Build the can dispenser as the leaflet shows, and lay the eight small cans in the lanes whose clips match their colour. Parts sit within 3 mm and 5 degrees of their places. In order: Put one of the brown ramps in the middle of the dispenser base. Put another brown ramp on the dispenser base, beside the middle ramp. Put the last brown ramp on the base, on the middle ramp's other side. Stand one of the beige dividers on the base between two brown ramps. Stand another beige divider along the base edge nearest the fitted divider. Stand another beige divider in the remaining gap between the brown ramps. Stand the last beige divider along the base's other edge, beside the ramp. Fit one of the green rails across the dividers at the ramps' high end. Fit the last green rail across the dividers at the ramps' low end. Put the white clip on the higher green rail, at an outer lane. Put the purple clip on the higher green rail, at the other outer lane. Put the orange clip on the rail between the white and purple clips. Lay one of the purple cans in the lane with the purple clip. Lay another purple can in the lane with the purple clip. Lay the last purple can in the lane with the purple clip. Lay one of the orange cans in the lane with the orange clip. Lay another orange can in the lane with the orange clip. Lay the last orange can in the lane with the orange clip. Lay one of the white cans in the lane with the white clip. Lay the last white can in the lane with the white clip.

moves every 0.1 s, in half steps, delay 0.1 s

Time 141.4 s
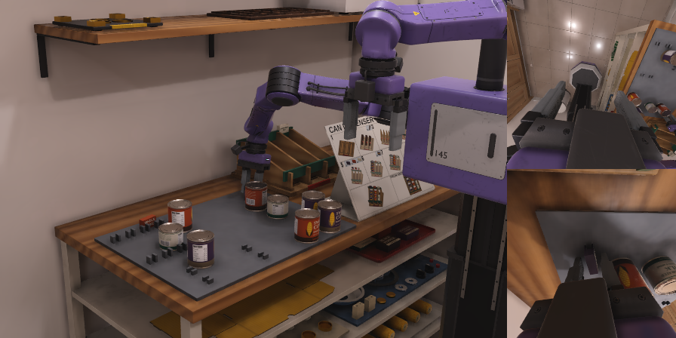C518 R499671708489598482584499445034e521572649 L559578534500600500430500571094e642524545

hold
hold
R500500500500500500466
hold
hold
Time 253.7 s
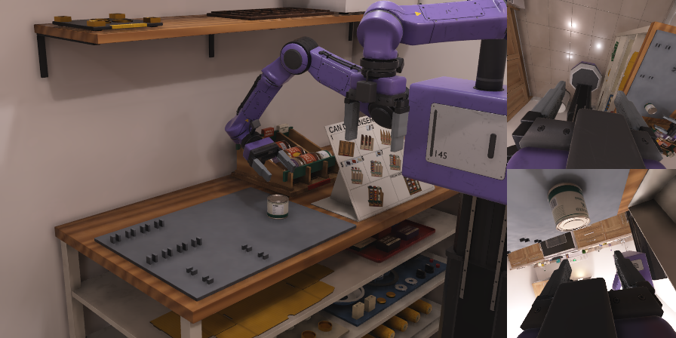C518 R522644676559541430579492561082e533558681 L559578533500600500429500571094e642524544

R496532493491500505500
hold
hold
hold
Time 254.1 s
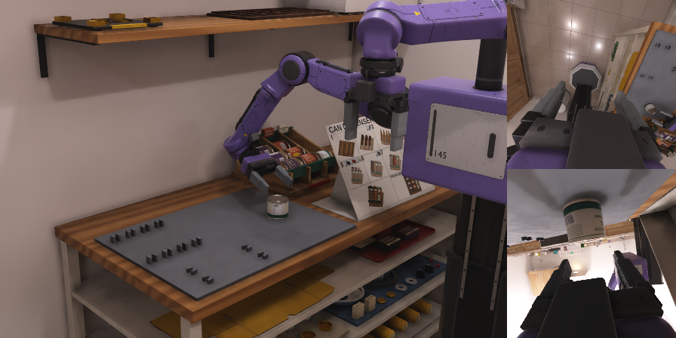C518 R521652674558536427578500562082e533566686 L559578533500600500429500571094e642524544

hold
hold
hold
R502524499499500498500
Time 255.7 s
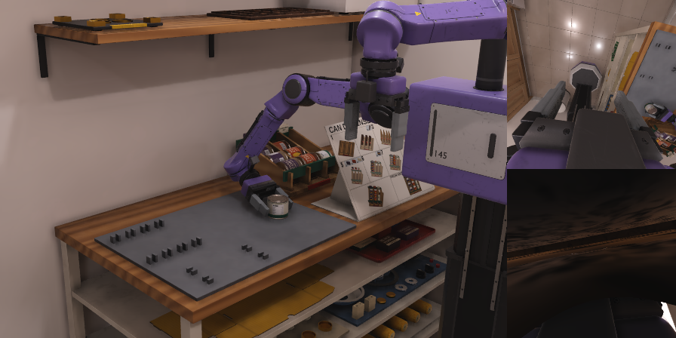C518 R521669673558535427578500562082e536583694 L559578533500600500429500571094e642524544

R500500500500500500460
R502500499500500500490
R500500500500500500490
R500500500500500500490
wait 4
R502474499503500500500
R500444500504500499500
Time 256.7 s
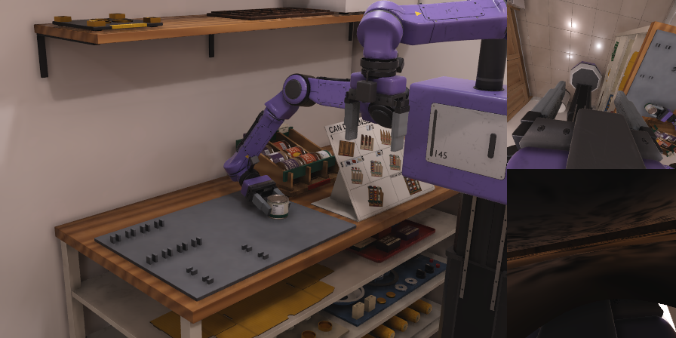C518 R521669673558535427578500562063e536584694 L559578533500600500429500571094e642524544

R502408509517502496500
R508386522532504492500
R516378547548506489500
R522384573557510487500
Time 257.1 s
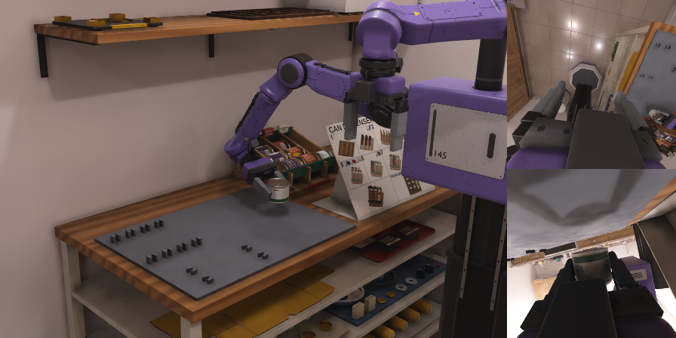C518 R521654676558543431579491560063e532568685 L559578533500600500429500571094e642524544

R528406602564514486500
R531428622569518486500
R533450634572522490500
R534466635573524494500
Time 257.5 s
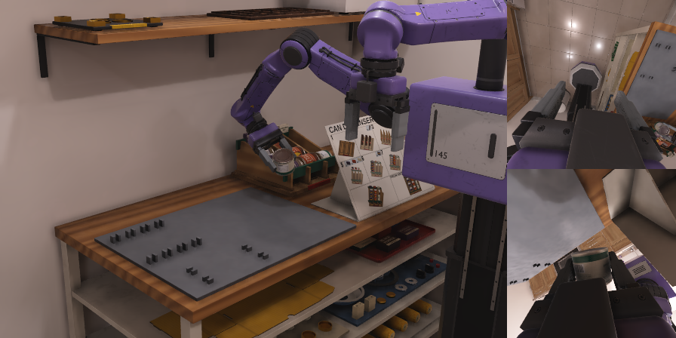C518 R526639693556563446583464543063e532550671 L559578533500600500429500571094e642524544

R533478634573526497500
R533488634572530500500
R530494633571532504500
R532500635572534508500
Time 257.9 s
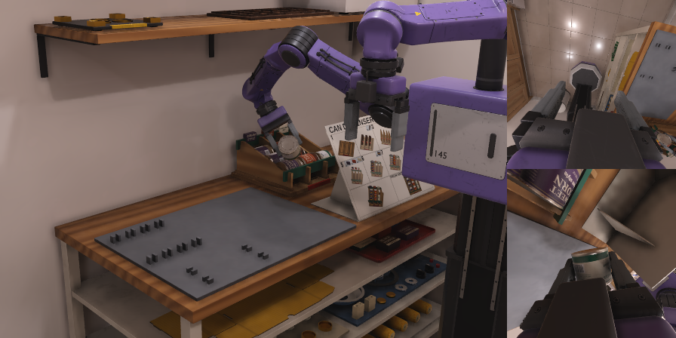C518 R531635716549581468587451510063e531549666 L559578533500600500429500571094e642524544

R532504635570536512500
R533504637568538516500
R533502639566540520500
R534500644563540523500
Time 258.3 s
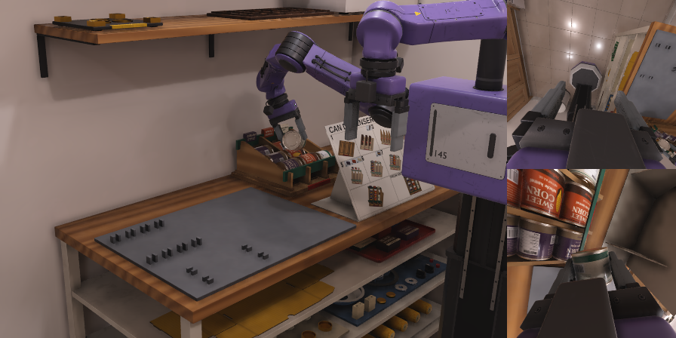C518 R536636739538592494588462472063e529552666 L559578533500600500429500571094e642524544

R533500646560540528500
R535500648556540529500
R535500648550536532500
R534500641543532529500
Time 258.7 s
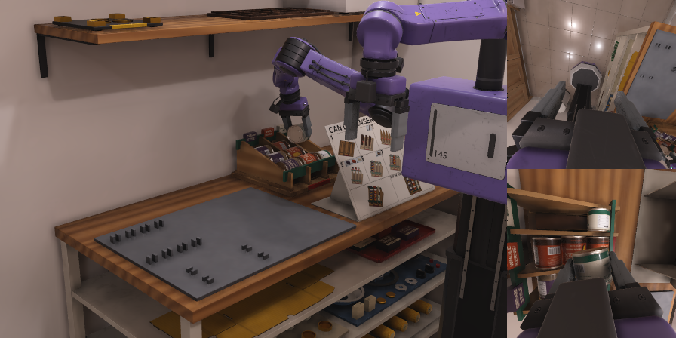C518 R542636764524595519581491442063e530557673 L559578533500600500429500571094e642524544

R530506621533524524500
R525512596524518519500
R517522564516510513500
R509526536509506508500
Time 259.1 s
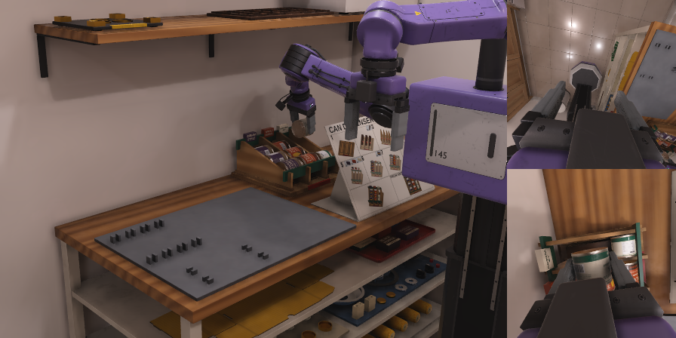C518 R546637785515593534572514432063e533562684 L559578533500600500429500571094e642524544

R506522516505504503500
hold
hold
hold
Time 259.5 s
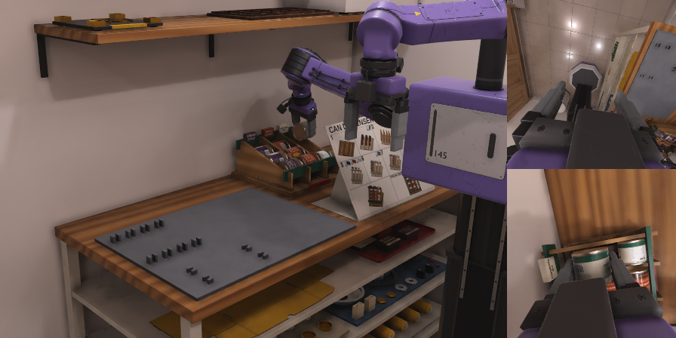C518 R547640788513592536570518430063e534565688 L559578533500600500429500571094e642524544

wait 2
R500500500
R500506500502498499500
R500520500
R500538500
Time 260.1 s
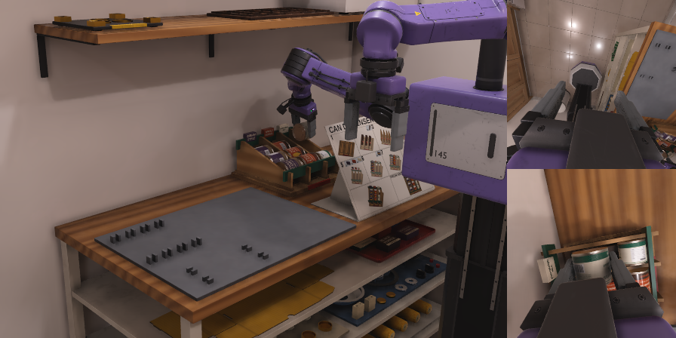C518 R547641788513592537570517431063e535565688 L559578533500600500429500571094e642524544

R500556500
R500568500
R500570500
R502566499
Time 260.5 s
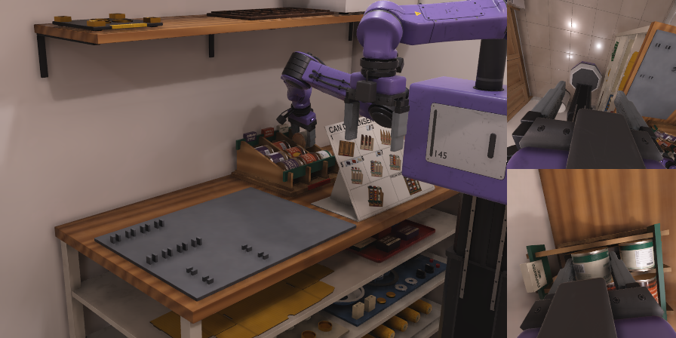C518 R547651788514592537570517431063e535568690 L559578533500600500429500571094e642524544

R502552499
R500538497
R499520498
R502508499500500500510
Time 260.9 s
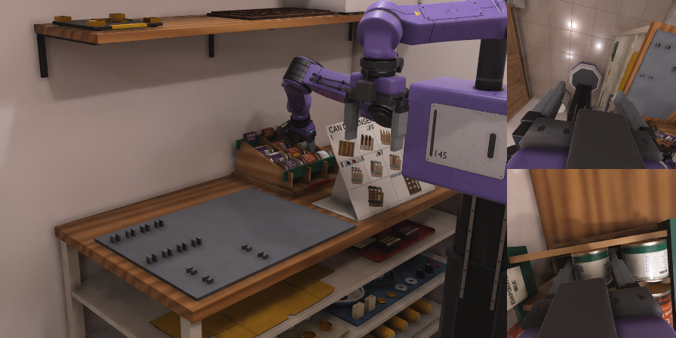C518 R547660788514592537570517431063e536572692 L559578533500600500429500571094e642524544

R502500499500500500506
hold
hold
R500494500
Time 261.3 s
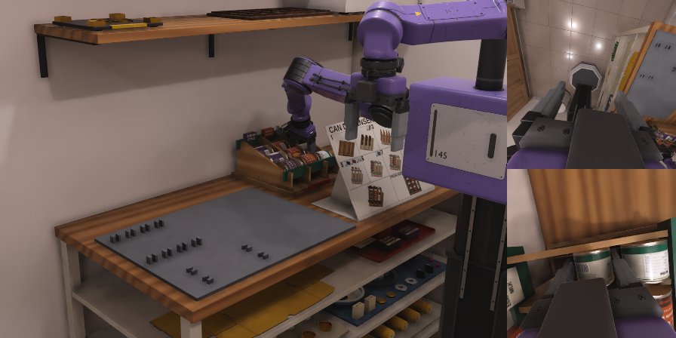C518 R547660788514592537570517431069e536573693 L559578533500600500429500571094e642524544

R503474497
R508446494
R509412492498500501500
R502390493494500502500
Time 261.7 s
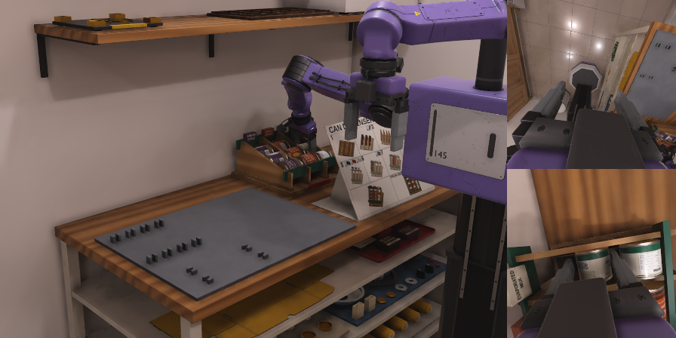C518 R548655788514592537570517431069e535571691 L559578533500600500429500571094e642524544

R485386492484500506500
R466398487474498509460
R434428480465498511460
R407456476459496513460e524512535
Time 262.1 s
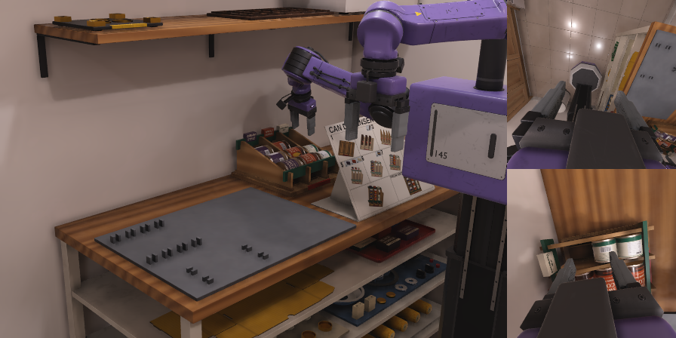C518 R545636786510596528570513430049e535565689 L559578533500600500429500571094e642524544

R392484473459498513466e523538543
R395500473463498512500e523552543
R414520478474498509500e518554537
R438532482482498507500e513550528
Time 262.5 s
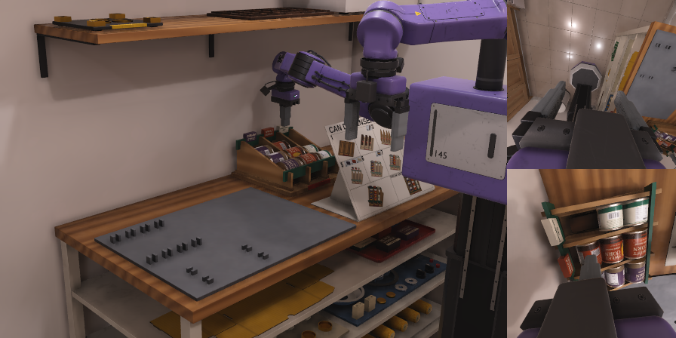C518 R527633782502600506570503429000e539569695 L559578533500600500429500571094e642524544

R468542490490498503500
R488542495
R502530499
hold
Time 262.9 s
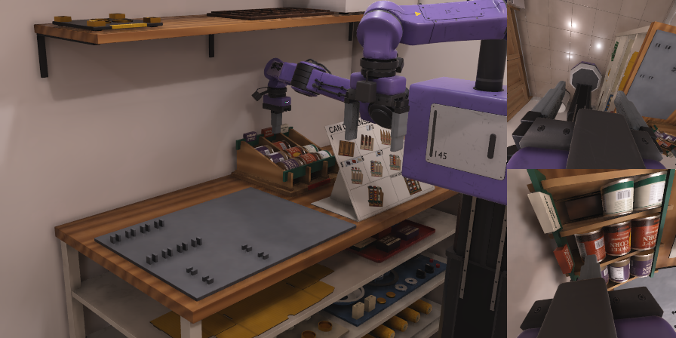C518 R521640780500600500571500430000e541576699 L559578533500600500429500571094e642524544

hold
hold
hold
R500510500
R500522500
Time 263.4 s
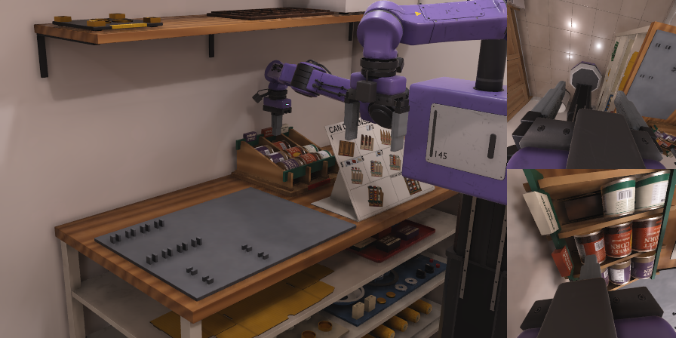C518 R521641780500600500571500430000e541576699 L559578533500600500429500571094e642524544

R500532500
R500534500
R500530500
R500528500
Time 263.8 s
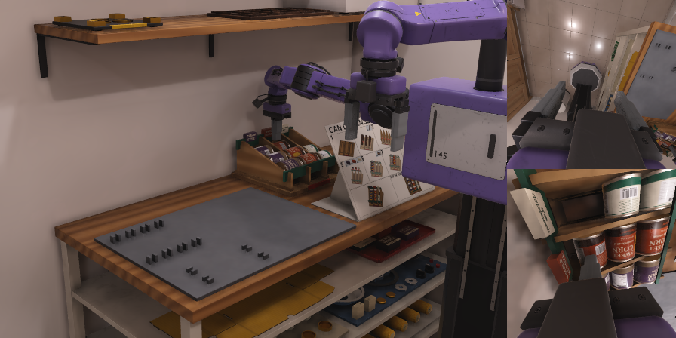C518 R521646780500600500571500430000e542578699 L559578533500600500429500571094e642524544

R500518500
hold
R505508503
R508508506
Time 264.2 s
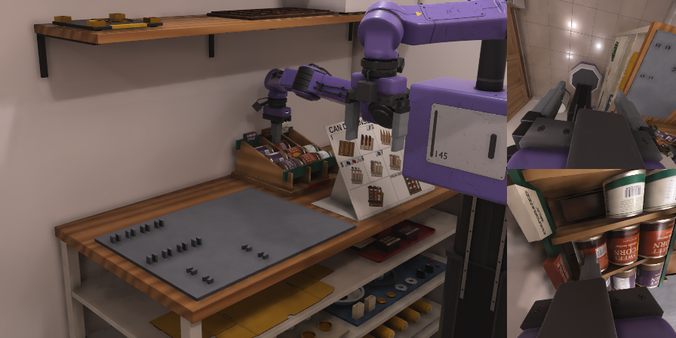C518 R521648780500600500571500430000e542579700 L559578533500600500429500571094e642524544

R509508508
R508506506
R505500506
R505490506
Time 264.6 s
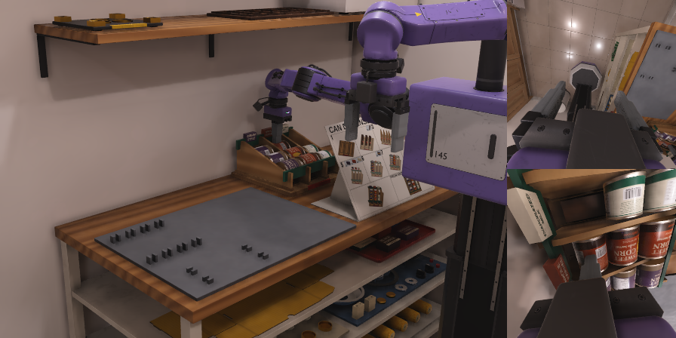C518 R522648780499600500571500430000e542580700 L559578532500600500429500570094e642524544

R504466505
R501436502
R505402491
R516382479
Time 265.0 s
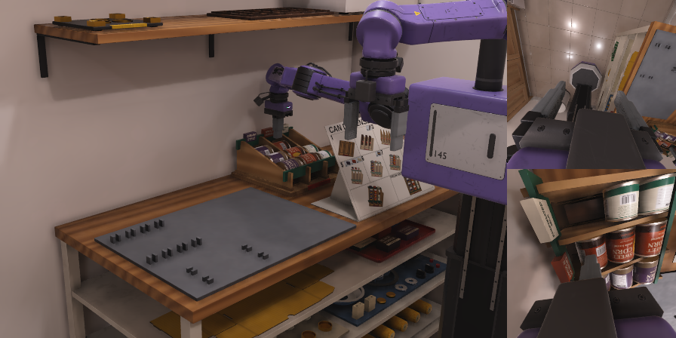C518 R522642781500600500571500430000e542579700 L559578533500600500429500571094e642524544

R534386459
R548406439500500500540
R557434424500500500540e456430417
R557456421499500498540e462448420
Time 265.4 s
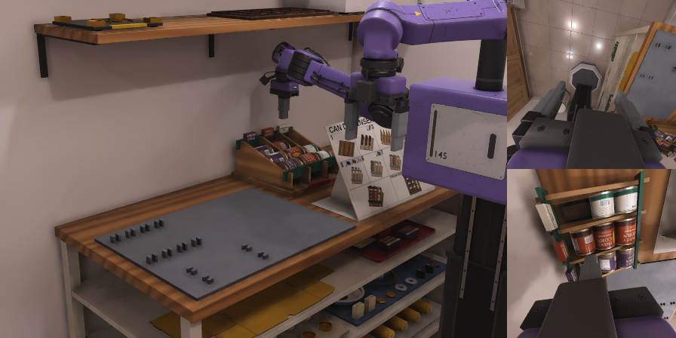C518 R528623774499600501571501430015e537567692 L559578533500600500429500571094e642524544

R546472436499500498540
R533484455
R519492476
hold
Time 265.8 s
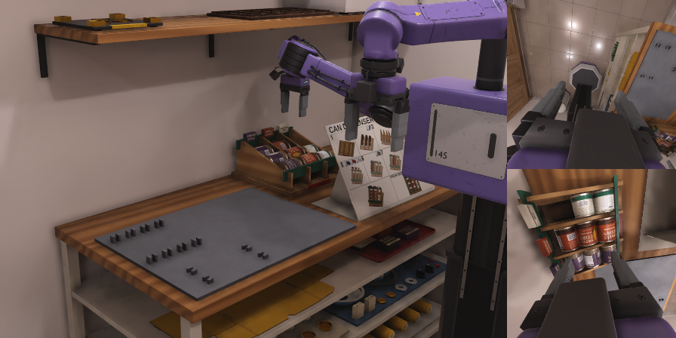C518 R535618764499600501571501430070e532559680 L559578533500600500429500571094e642524544

hold
hold
hold
R491512510
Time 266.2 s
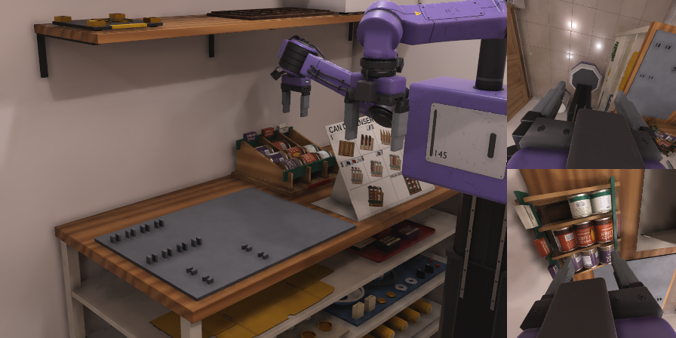C518 R536618763500600500571500430070e532559679 L559578533500600500429500571094e642524544

R478526524
R461544543
R449556558
R443566566
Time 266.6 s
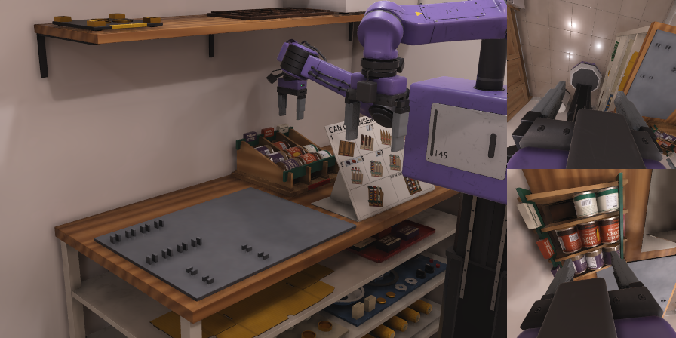C518 R532623768500600500571500430070e533561683 L559578533500600500429500571094e642524544

R446572563
R456570550
R468564534501500502460
R483548520501500502460
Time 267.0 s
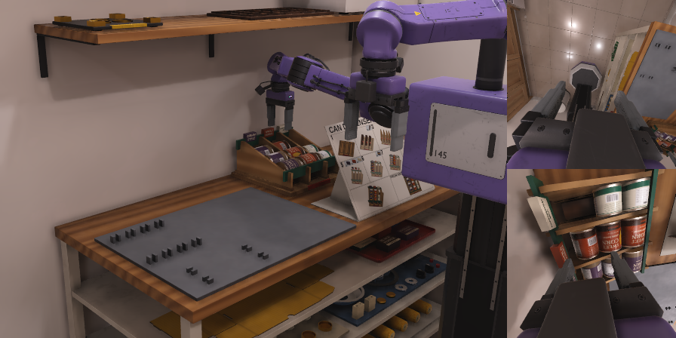C518 R523635778501600499571499430070e538571695 L559578533500600500429500571094e642524544

R492534509501500502460
R498518504501500502470
hold
hold
